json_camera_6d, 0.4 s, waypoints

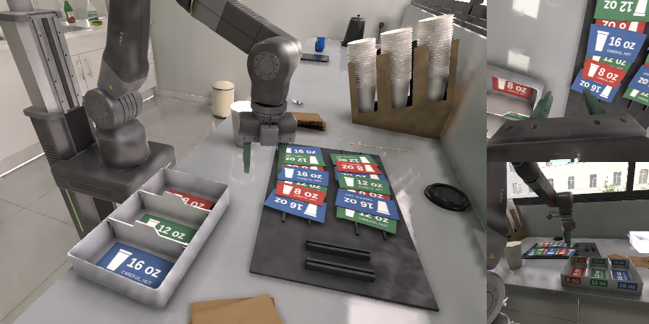R 43 10 612, -4 84 55, 100 0 7, 60. Base. Camera 448, 4 -83 -55
{"arm": {"position": [0.043, 0.010, 0.612], "rotation": [-0.060, -0.548, 0.834, 0.997, 0.001, 0.073], "gripper": 0.060}, "base": [0.000, 0.000, 0.000]}

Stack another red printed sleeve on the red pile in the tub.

{"arm": {"position": [0.119, 0.016, 0.626], "rotation": [-0.775, -0.372, 0.511, 0.631, -0.407, 0.660], "gripper": 0.060}, "base": [0.000, 0.000, 0.000]}
